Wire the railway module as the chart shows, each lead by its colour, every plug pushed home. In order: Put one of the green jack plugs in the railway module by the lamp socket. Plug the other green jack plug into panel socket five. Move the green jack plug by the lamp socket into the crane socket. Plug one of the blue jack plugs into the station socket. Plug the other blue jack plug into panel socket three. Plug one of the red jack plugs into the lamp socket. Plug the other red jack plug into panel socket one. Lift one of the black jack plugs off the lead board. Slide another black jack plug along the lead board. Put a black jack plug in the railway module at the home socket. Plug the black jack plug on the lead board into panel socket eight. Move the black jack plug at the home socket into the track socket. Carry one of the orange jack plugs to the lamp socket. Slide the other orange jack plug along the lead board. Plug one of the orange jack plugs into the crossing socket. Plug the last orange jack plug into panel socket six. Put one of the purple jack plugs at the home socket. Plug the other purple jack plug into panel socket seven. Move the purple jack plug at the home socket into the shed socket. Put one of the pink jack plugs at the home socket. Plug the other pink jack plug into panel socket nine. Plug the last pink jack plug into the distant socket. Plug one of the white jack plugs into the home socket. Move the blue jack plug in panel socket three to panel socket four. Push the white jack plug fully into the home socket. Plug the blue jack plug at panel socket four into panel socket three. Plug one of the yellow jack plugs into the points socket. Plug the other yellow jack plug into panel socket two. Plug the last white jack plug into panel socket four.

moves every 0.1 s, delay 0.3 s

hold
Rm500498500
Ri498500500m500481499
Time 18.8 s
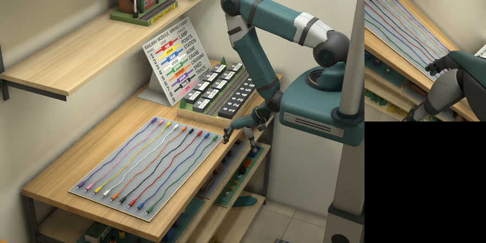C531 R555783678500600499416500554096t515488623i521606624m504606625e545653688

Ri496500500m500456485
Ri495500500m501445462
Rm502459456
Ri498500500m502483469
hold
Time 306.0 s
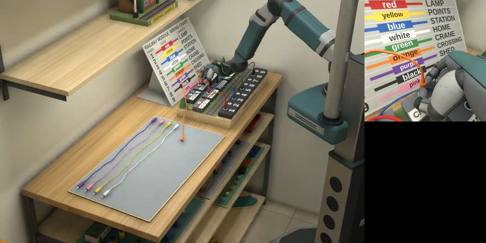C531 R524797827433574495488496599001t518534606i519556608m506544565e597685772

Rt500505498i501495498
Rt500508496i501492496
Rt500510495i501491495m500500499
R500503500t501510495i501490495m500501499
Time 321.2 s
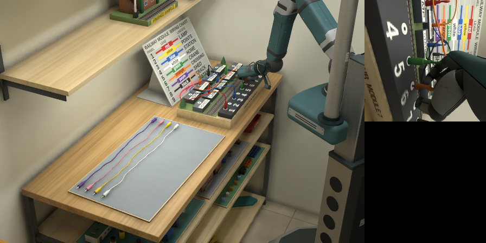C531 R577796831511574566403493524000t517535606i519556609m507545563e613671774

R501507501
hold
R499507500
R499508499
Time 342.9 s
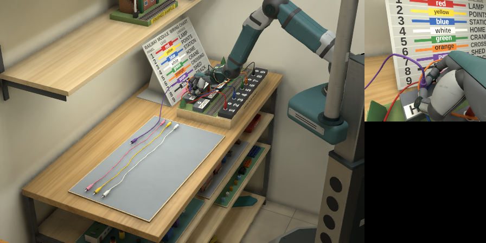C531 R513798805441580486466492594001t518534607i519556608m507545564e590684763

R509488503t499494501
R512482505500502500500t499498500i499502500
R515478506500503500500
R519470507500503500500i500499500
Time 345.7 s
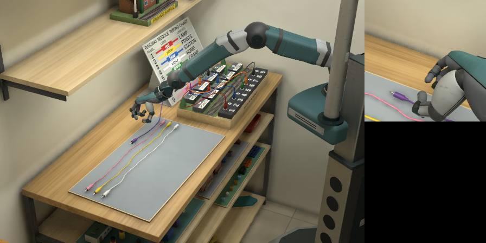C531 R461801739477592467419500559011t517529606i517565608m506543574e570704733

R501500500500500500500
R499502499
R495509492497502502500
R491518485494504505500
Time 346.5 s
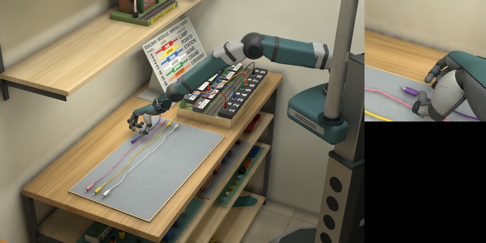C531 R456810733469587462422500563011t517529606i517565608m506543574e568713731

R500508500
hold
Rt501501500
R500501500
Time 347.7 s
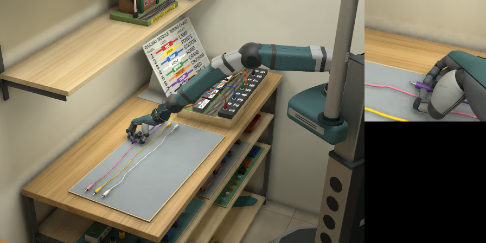C531 R455815732467586461423500563002t518533606i518558608m506543574e567719730

R500501500499501501500m500500498
R500502500493507507500
R501502500486512512500m500501498
R501502500484513516500
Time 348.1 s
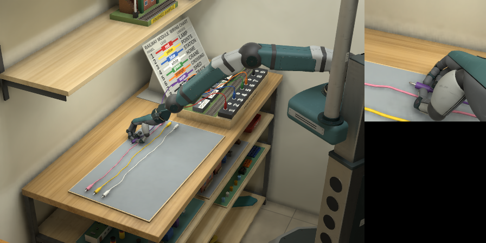C531 R455816732467586460423500564001t518534606i518557608m506543573e567719730

R501503499485511516500
R501502499490507510500
hold
hold
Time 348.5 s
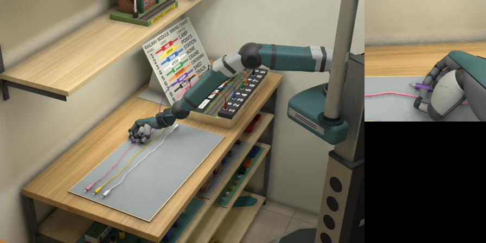C531 R455815731442566452436500577001t518534606i518557608m506544570e567720730

hold
R499494500t500501500i501497499
R500486500t500504499i501495498m500500499
R500479501501500501500t500507497i501493496m500500497
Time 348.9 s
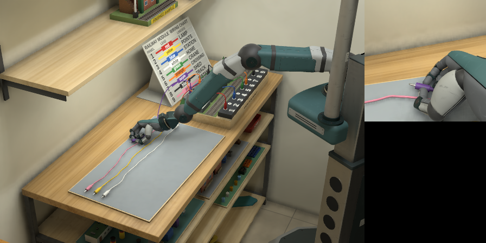C531 R455815731441565452437500578001t518534606i518557608m506544570e567720730

R503476504503498500500i501493496
R508465514512495499500m500500497
R513454524521491498500m500500497
R518448531526489497500m500500497
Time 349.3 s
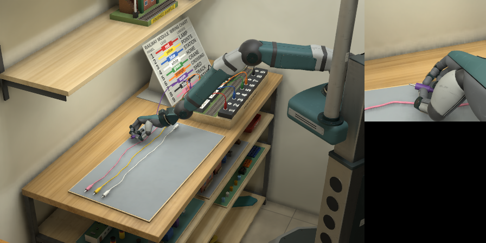C531 R455808732441565452436499577001t518534606i519556608m506544568e567714730

R519448532527489497500m500500497
R520450532528488496500
R523453532528488495500
R527458534528489494500
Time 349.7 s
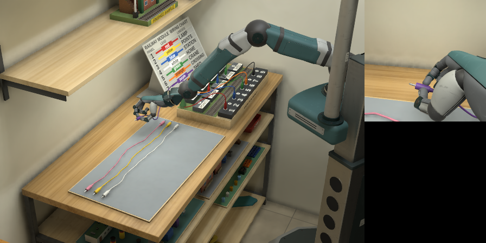C531 R463786746450582472425474561001t518534606i519556608m506544564e574693735

R531462535528489494500
R536468536528489493500
R541472536528490493500
R544477536527490492500
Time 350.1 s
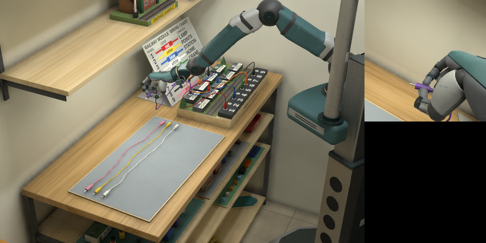C531 R475770761459591500414461534001t518534606i519556608m506544563e585676738

R546480537527491492500
R547482537527491491500
R548483537526492490500
R548485538525493490500
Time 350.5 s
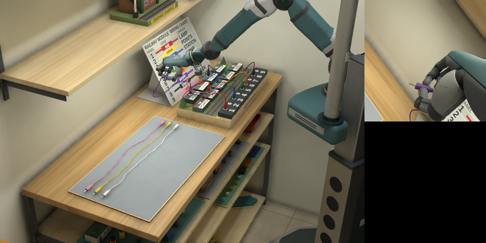C531 R491761774466590527408462510001t518534606i519556608m506544563e597664740

R549488539523495490500
R550493540519498491500
R551497540516500492500
R551503540513503493500
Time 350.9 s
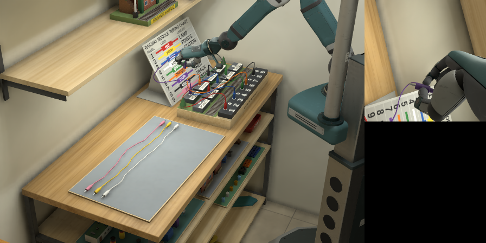C531 R511755790473580554404475489001t518534606i519556608m506544563e609655742

R552508540509505494500
R552511540507507494500
R552512540506508495500
R552512539506508495500
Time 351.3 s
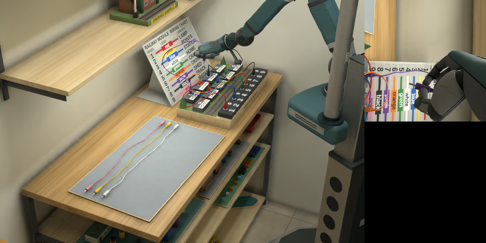C531 R532755805482570569402486488001t518534606i519556608m506544563e617652744

R552513539506509495500
R552514539505509495500
R551515540505510495500
R550519539504510496500
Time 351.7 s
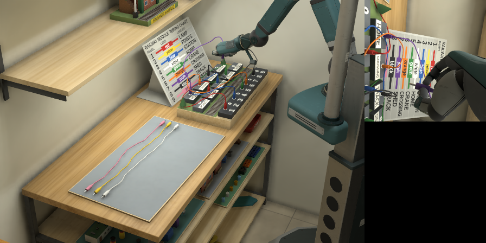C531 R553760820494565576400494498001t518534606i519556608m506544563e622652749

R548523538503510496500
R543531534502509497500
R535536528501508499500
R523536518501506500500
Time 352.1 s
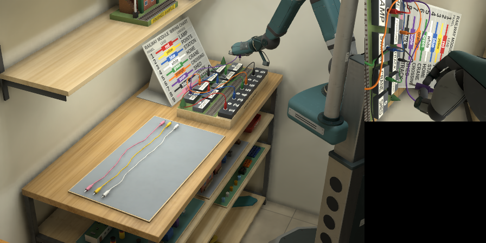C531 R573767835508561579401499511001t518534606i519556608m506544563e624655759

R512532510
R505529504500501500500
R502527501
R501517500
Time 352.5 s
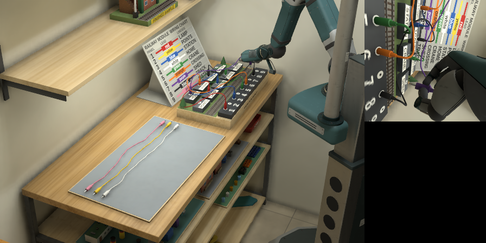C531 R583781843515560579402500519001t518534606i519556608m506544563e621664771

hold
hold
hold
R499506500501502504500
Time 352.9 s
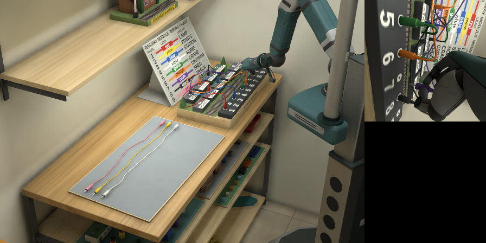C531 R583788843516560578402500520001t518534606i519556608m506544563e618670776

R498511499502503508500
R499512498501502507500
R500509499
R500506500
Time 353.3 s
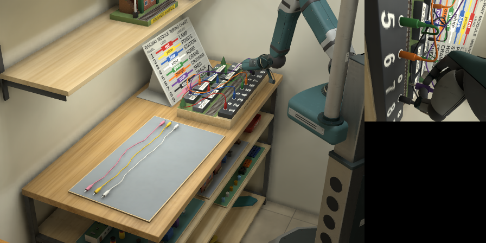C531 R583791843514560579403493522001t518534606i519556608m506544563e617672778

R500505500
R500505500
R500504500
R500502500
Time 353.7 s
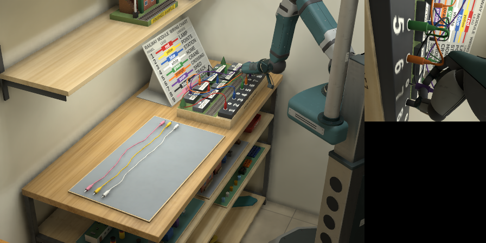C531 R583794843513560579403492523001t518534606i519556608m506544563e615675780

hold
R500501500
hold
Rt501509495i502491495m500501500
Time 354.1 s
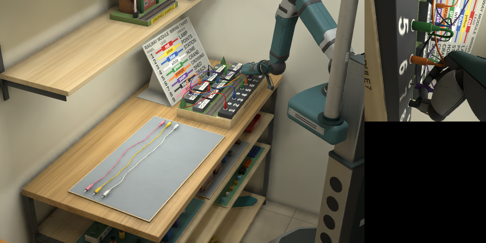C531 R583795843513560579403492523001t518534606i519556608m506544563e615676780

Rt502515492i503485491
R500501500500500500500t503519489i504482488
R500501499495502501500
R500502499490504502500t503520488i504481487
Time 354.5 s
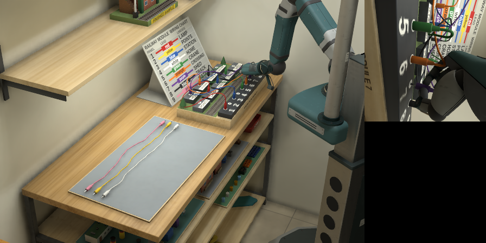C531 R583795843513560579403492523001t518535606i519556608m506545563e615676780

R500503499487505502500
R500504499488505502500m500500499
R500505499492504502500
R501506499
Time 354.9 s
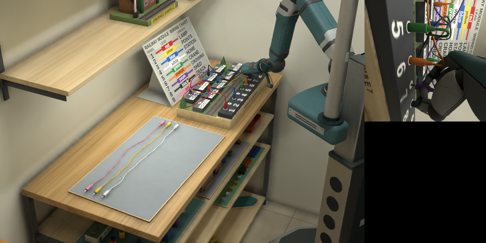C531 R583795842515569571404492528000t517535606i519556608m506545563e616674779

R502506499
R502507499
R502507500
R502507501
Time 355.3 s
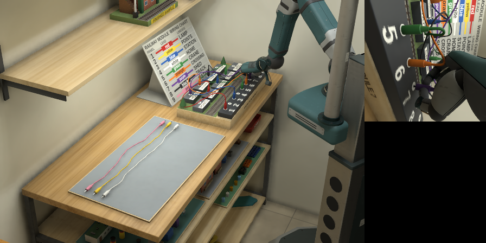C531 R583797842516574566406492532000t517535606i518556609m506545562e617673779

R500507501
R499507500
R499508499
R499508498
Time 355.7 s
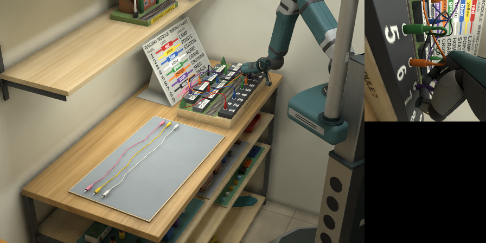C531 R583797842516574566406492532000t516535606i518556609m506545562e617674779

R500508498
R502506498
R503506499
R503507500
